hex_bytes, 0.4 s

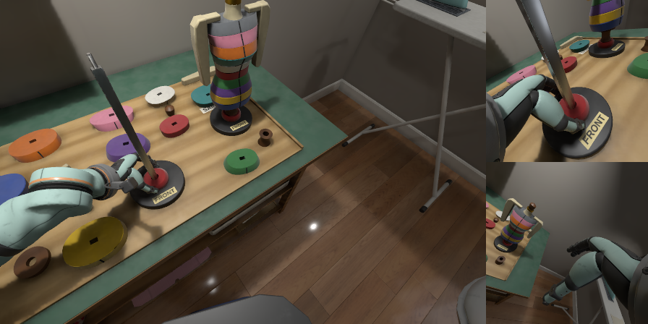R 278 46 309, -6 98 16, -32 -17 93, 81, tips 13 -10 103, 18 89 104, 3 89 105. L -185 466 267, 46 88 12, 24 0 -97, 51, tips 13 -6 105, 17 -70 105, 3 -70 105. Base. Head -14 43. Camera 509, 5 82 56, 100 -6 0

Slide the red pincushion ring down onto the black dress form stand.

8008008008008008000008008008008008008008008008008047FE7DD80080080047F7F18887FF80378B8017FF7B6801800800800800800
